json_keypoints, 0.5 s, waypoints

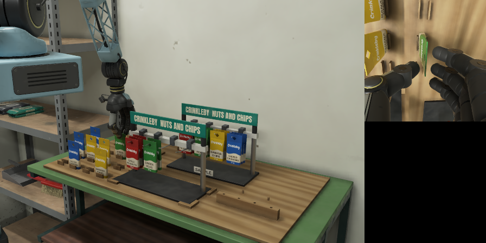R 597 468 136, 10 3 -99, 94 32 11, 18, tips 0 -22 176, 30 20 178, 0 20 178, -30 19 178. Camera -186 -925 614, 60 75 -26, 78 -62 0
{"arm": {"points": [584.6, 464.2, 255.1, 579.0, 462.1, 133.8, 614.6, 474.3, 137.8], "thumb": [0.0, -21.6, 175.9], "index": [30.3, 19.8, 178.3], "middle": [0.0, 19.5, 178.0], "ring": [-30.3, 19.2, 177.9]}}

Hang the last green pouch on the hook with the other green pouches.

{"arm": {"points": [584.3, 463.3, 252.5, 582.7, 462.6, 131.6, 610.8, 472.3, 134.9], "thumb": [0.0, -17.1, 175.9], "index": [30.3, 14.3, 178.3], "middle": [0.0, 15.0, 178.0], "ring": [-30.3, 14.7, 177.9]}}
